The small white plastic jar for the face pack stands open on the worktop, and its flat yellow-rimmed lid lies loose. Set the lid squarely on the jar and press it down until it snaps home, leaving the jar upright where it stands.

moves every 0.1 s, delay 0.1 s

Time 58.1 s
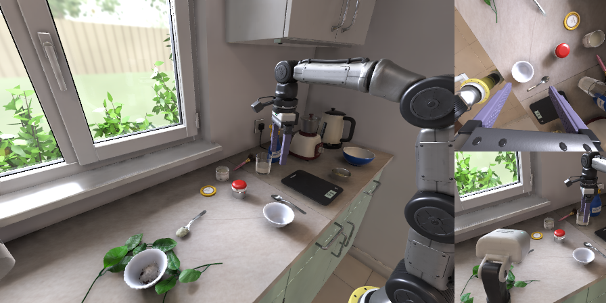C525 R539569383500600500490500599080e581513324

hold
R495501503501501501500
R487503508502503503500
R477506515503506506500
R469510521504508508500
R462515525504509510500
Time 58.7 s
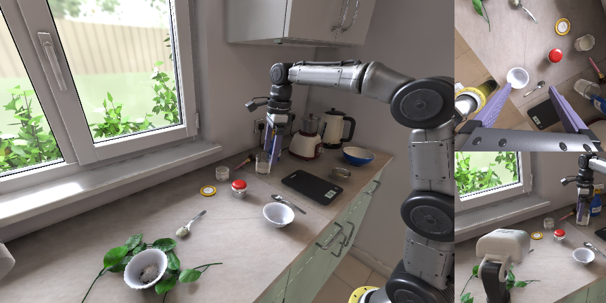C525 R533570387495600503495497600080e579513327

R457518527505510511500
R457522529505511512500
R457526528504512513500
R459529527504512514500
R460531526504511514500
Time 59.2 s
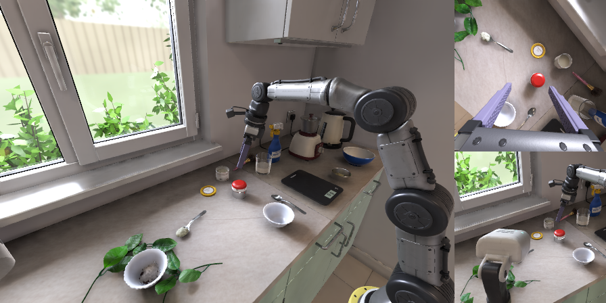C525 R511581401477596513516491598080e571519336

R463533525504511514500
R465536524503511514500
R467539522502510514500
R469541520502510514500
R474538517502509513500
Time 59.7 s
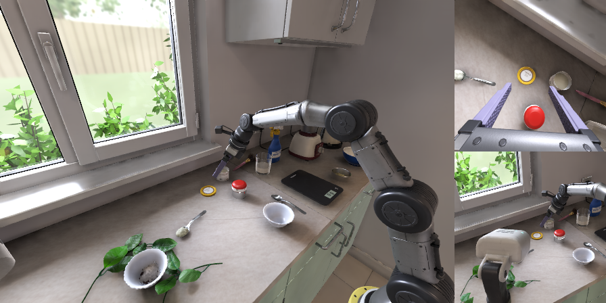C525 R491599414457587524537493592080e563526345

R481533512501507512500
R487526508501505509500
R492517506501503506500
R496510503500502503500
R498505502500501502500
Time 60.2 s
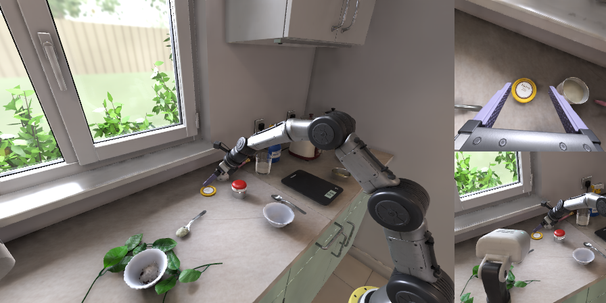C525 R481616421445577532549499587080e557534351

R499503500
hold
hold
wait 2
R497504498
R494509495
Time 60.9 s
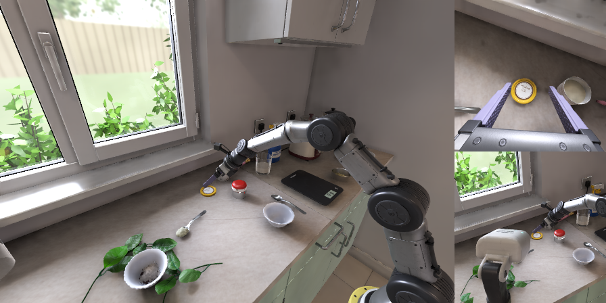C525 R480617421444576532550500587080e557535351

R492515494500499500500
R492519495
R494518498
R497514499
R498509500
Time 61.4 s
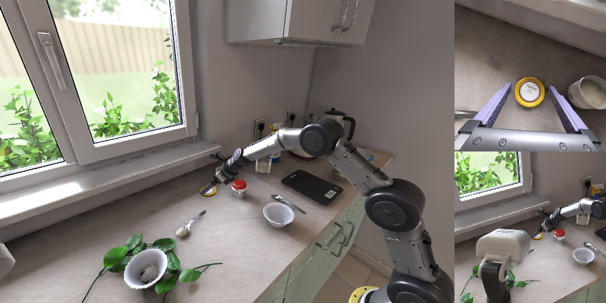C525 R477626419444576532549500587080e553539352

R499506501
R500504500
R500503500
hold
R500500500
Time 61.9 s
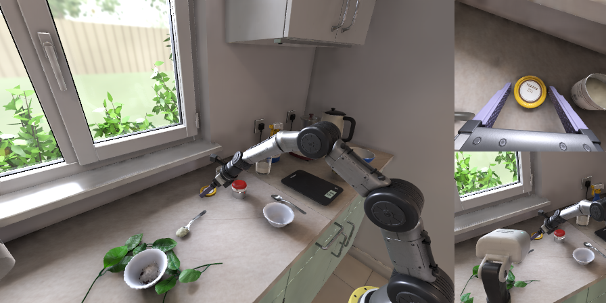C525 R477628419444576532549500587080e553541353

R500500500500499500460
R500500500500500500460
R500500500500500500460
R500500500500500500490
R500500500500500500490
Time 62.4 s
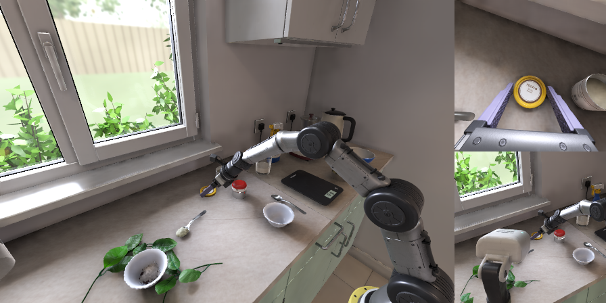C525 R477628419443576532549500587071e553541353

R500500500500500500490
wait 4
R500494500
R500486500
R501477501
R502470504500501499500
R506466512500505499500
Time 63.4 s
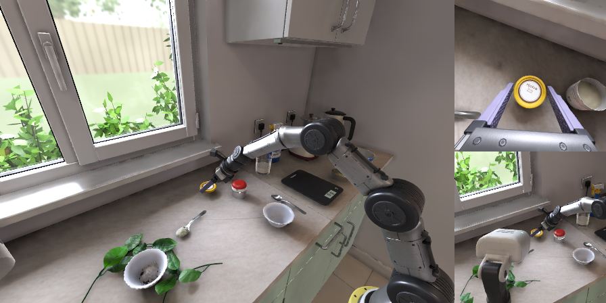C525 R477621419444576532549500587071e554538352

R511469520500510500500
R514483525500511500500
R513496525500509500500
R510503519500505500500
R507504512500503500500
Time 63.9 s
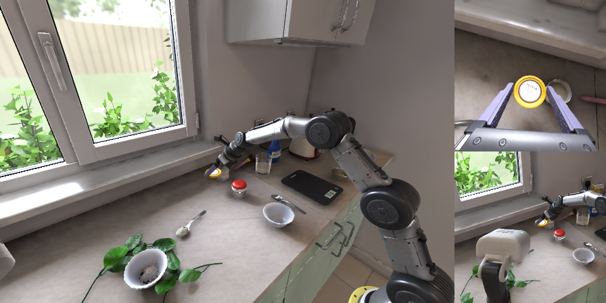C525 R483611430449577540561500579071e556535352

R504503507
R501502503
R500501501
hold
hold
hold
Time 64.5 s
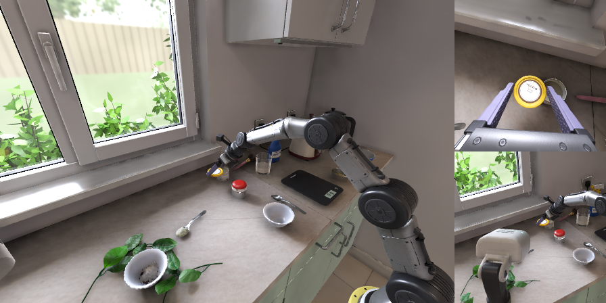C525 R484612433450577540563500578071e557536354

hold
R504500507502500502500
R509500514503500503500
R513501519503500504500
R515501523504500505500
R514502521504500505500
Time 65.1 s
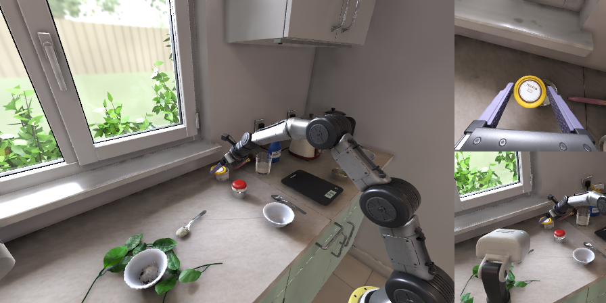C525 R488613439446572543563500578071e559537357

R510502516504500504500
R506504509
R503505504501500501500
R501505502
R500505501
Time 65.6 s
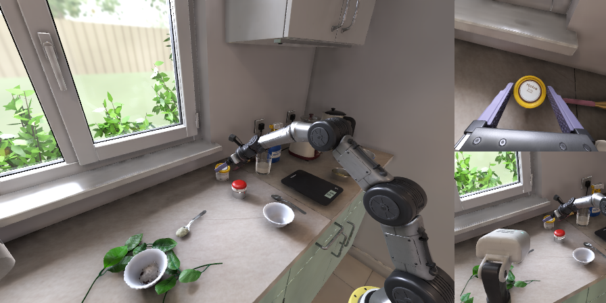C525 R492614446443567547563500578071e562540360

R498504502
R496502503499500499500
R496502501496499495500
R498505500493500492500
R500504501494501493500
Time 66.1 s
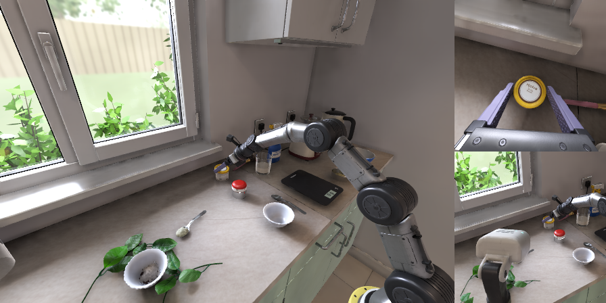C525 R491616446446572543562500578071e560541362

hold
hold
hold
R500507500
R500514500
R501520499
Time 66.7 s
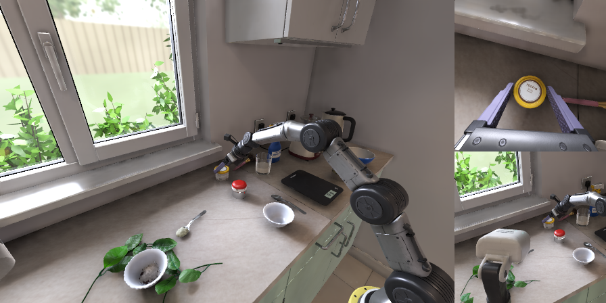C525 R491617447449576541563500578071e558542363

R501525499
R501526499
R501524499
R502517498
R502508498
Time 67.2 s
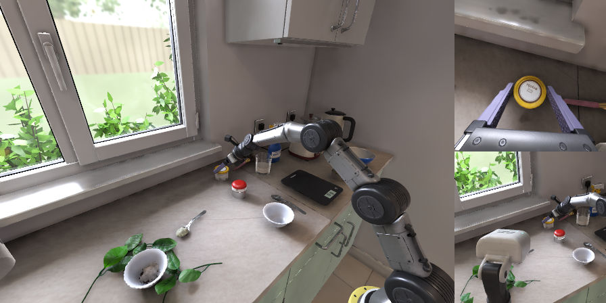C525 R490617447448574543563499578072e559542364

R502502498
R501497498
R500495499
hold
hold
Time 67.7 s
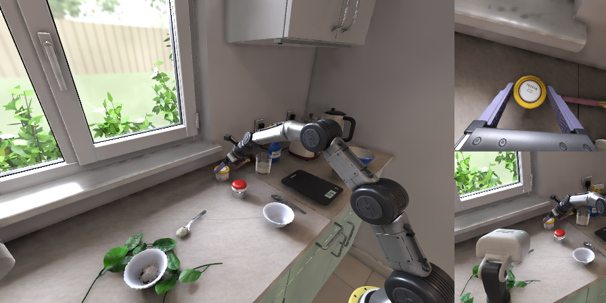C525 R491617446450576541563500578071e559542363

hold
R500502500
R500504500500500500510
R500504500
hold
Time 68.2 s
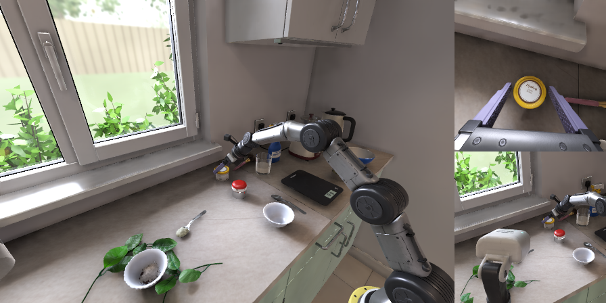C525 R491617446450576541563500578080e558542363

hold
R501500500
R503496498
R506490495
R510483491
R514477489
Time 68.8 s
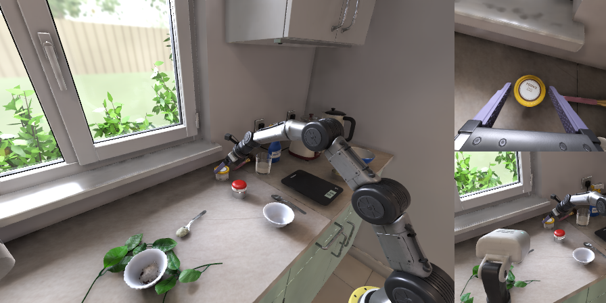C525 R492616446450576541563500578080e559541362

R516471488
R516469487
R514471488
R511475490
R508481494
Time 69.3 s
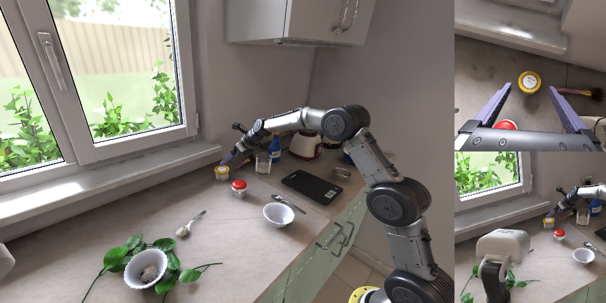C525 R500601439450576541563500578080e567530354

R505488496
R503494498
R501497499
hold
hold
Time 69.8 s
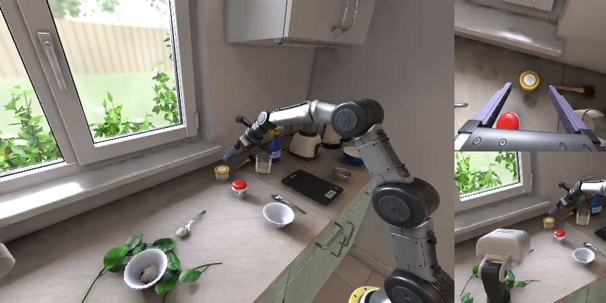C525 R503595437450576541563500578080e569527350

hold
hold
hold
hold
hold
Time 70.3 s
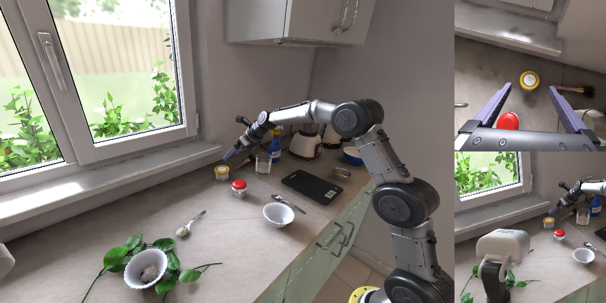C525 R503594437450576541563500578080e569527350

hold
hold
hold
hold
hold
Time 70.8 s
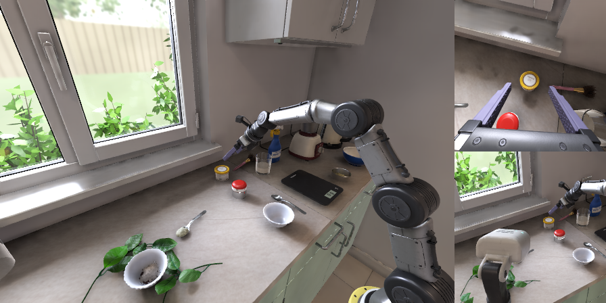C525 R503595437450576541563500578080e569527350

done
